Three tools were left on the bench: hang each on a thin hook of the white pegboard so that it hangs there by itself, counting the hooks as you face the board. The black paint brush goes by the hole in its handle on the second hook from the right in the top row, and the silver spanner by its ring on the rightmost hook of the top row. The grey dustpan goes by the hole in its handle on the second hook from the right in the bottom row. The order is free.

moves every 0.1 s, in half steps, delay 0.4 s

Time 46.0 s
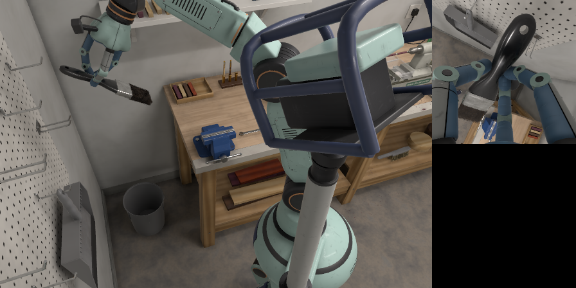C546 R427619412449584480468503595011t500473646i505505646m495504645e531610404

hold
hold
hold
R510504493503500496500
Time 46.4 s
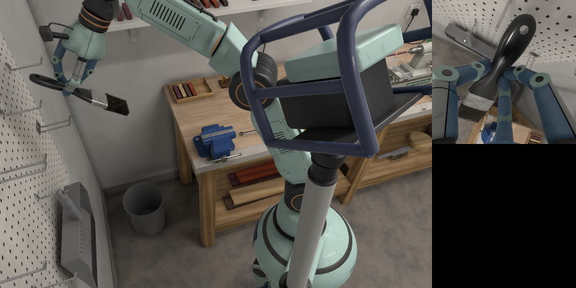C546 R416618404448583479468504595011t500473646i505505646m495504645e519616403

R517510485503500492500
R523512480504500489500
R524514481504500489500
R515516486503500492500
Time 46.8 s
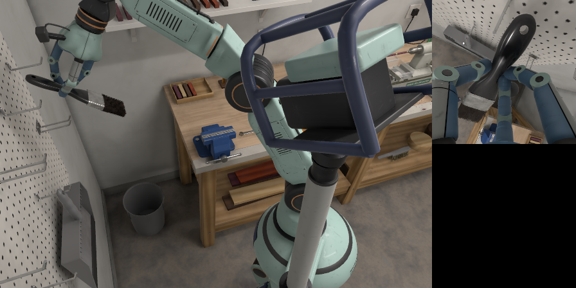C546 R415618403447582479467504594011t500473646i505505646m495504645e518616403

R507516492
R502510495501500497500
R501502497
hold
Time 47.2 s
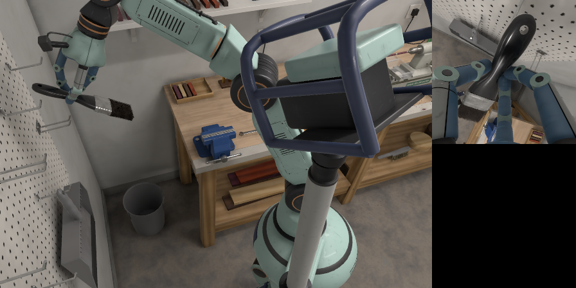C546 R420621400453586481468503595011t500473646i505505646m495504645e521614401

hold
R500502500
R498504501
R496506500
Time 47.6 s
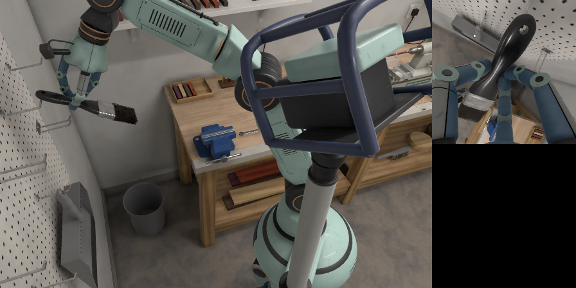C546 R421623399455587482468503595011t500473646i505505646m495504645e522614400

R495510498
R495510498
R496510497
R495510498
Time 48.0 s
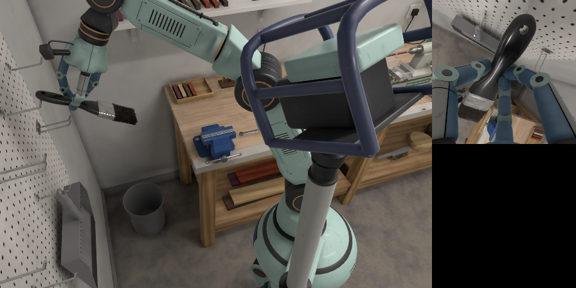C546 R420624399455587482468503595011t500473646i505505646m495504645e522614400

R495508498
R495510498
R497508499
hold
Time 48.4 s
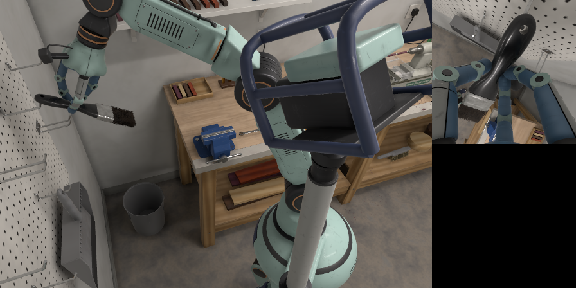C546 R419626398455587482468503595011t500473646i505505646m495504645e523614400

hold
R492514497496500511500
R487528495491500522500
R489526496488500530500
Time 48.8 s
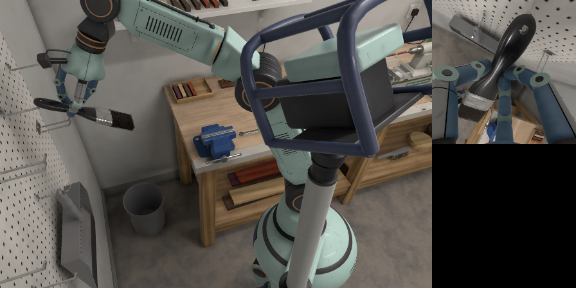C546 R418628398455587482468503595011t500473646i505505646m495504645e523613400

R491520495489500532500
R489520496490500534500
R487518497488500535500
R487516497488500535500
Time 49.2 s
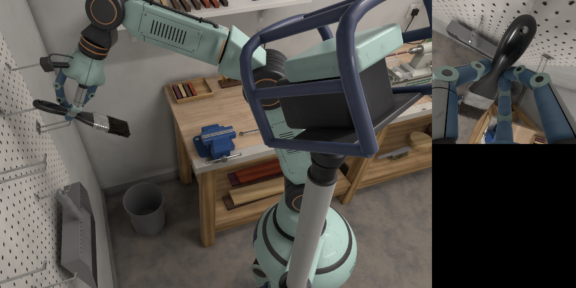C546 R416631397448583479467504594011t500473646i505505646m495504645e529611400

R485516496487502533500
R484516495489502532500
R482514495490500534500
R482514495488500535500
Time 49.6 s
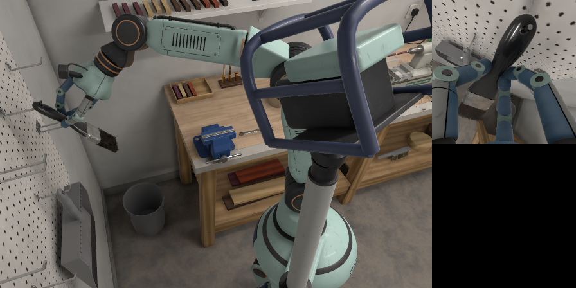C546 R413635396430565472466504594011t500473646i505505646m495504645e542606399

R482514495489500532500
R479512493490500529500
R473510491491500527500
R466508490492500524500
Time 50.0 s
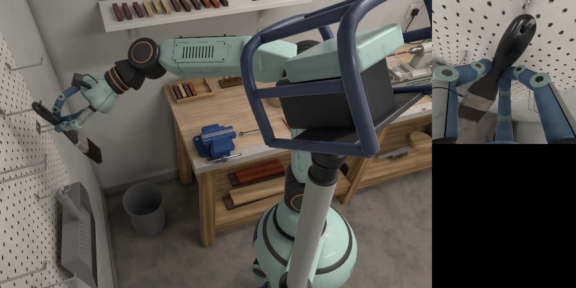C546 R409638394416542467465503594011t500473646i505505646m495504645e547605399

R466508490494500519500
R479504493496500511500
R491502495
Rm529482473
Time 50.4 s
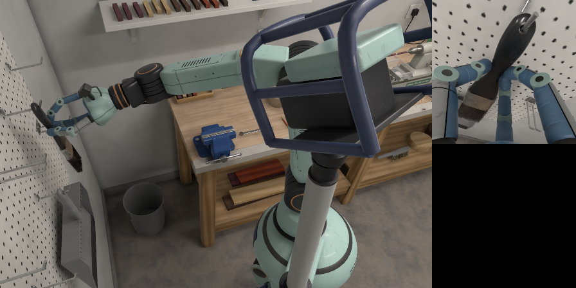C546 R404639393409520465465503593011t500473646i505505646m495504645e544606399

hold
R498500501500500500500
hold
hold
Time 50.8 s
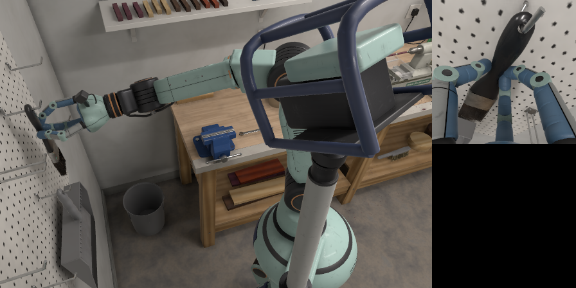C546 R400640392407510465465503594011t500473646i505505646m495504645e539607400

hold
Rt500525489i474484478m525484478
Rt500511496i488492492m512493492
Rt500499500i501500500m499500500
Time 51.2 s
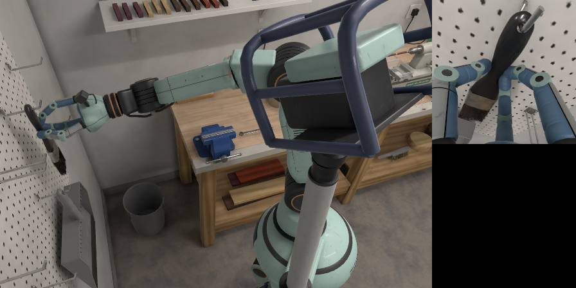C546 R400640392407510465465503594012t500472646i506505646m496505645e539607400

Rt500497500i503501500m496501500
Rt500496500i505502500m495502500
Rt500487500i521510500m479511501
Rt500477499i526514500m470516500
Rt500485499i522512500m476512500
Rt500497500m487507500
Rt500507500
Rt500509500
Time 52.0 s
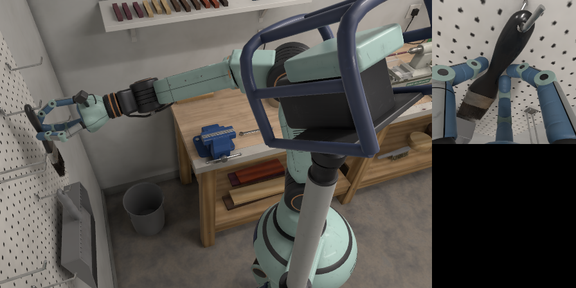C546 R400640392407510465465503594026t500465647i513508646m489508646e539607400

hold
hold
hold
hold
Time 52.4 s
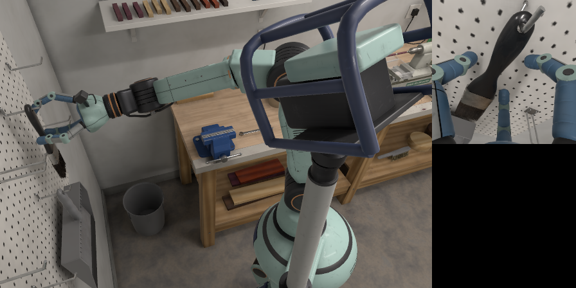C546 R400640392407510465465503594068t500454646i534520646m466520646e539607400

R505500506
R512502512
R526500516
R537500517
R549500518
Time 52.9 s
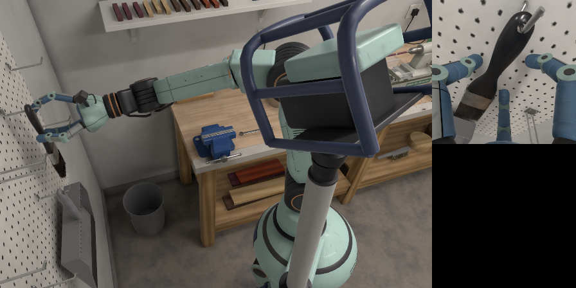C546 R400640392407510465465503594064t500460646i535520646m465520646e539607400

R559500520
R561498519
R556500519
R536500514
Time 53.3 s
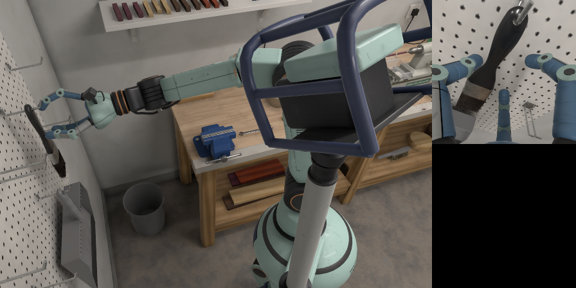C546 R405640395407510465465503594064t500460646i535520646m465520646e543606400

hold
hold
hold
hold
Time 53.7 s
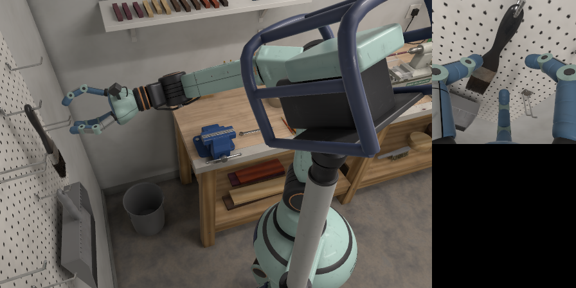C546 R418640399407510465465503594064t500460646i535520646m465520646e554604398

R502500499t500499501i501500501
Rt500491503i508504503m492504503
Rt500480503i521512503m479512503
Rt500468501i530517500m469518501
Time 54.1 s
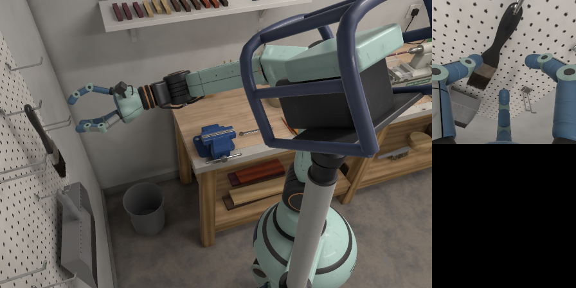C546 R419640400407510465465503594064t500460646i535520646m465520646e555604397

Rt500471498i528516497m472516497
Rt500481498
Rt500488498
hold
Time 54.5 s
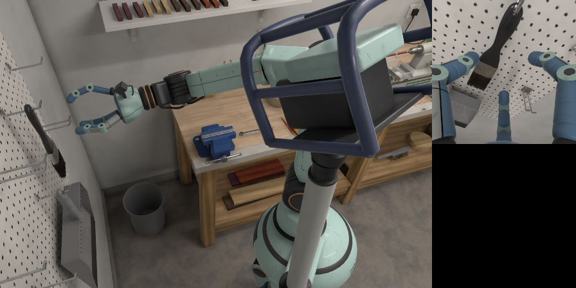C546 R419640400407510465465503594083t500450649i543525649m457525649e555604397

Rt500497499
R504506507501500497500t500511500i492495500m508495500
R513518527497502490500t500513500i489494500m511494500
R524530548496506482500t500511499i490495500m510494500
